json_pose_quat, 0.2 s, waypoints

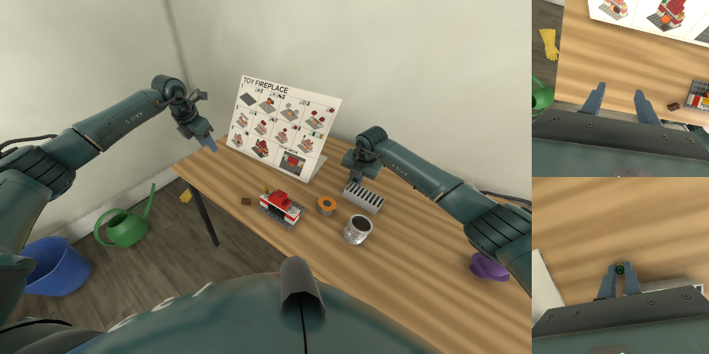R 619 -249 22, 26 -17 -95, -56 -83 0, 14. L 597 280 135, 27 -15 -95, -50 -87 0, 51. Base. Camera 110 11 500, 70 10 -71, 14 -99 0
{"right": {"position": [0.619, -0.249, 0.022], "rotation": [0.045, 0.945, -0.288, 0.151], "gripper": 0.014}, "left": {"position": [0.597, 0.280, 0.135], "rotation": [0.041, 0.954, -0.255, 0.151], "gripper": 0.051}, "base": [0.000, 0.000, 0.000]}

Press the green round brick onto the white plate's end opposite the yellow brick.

{"right": {"position": [0.619, -0.249, 0.031], "gripper": 0.000}, "left": {"position": [0.597, 0.279, 0.135]}}
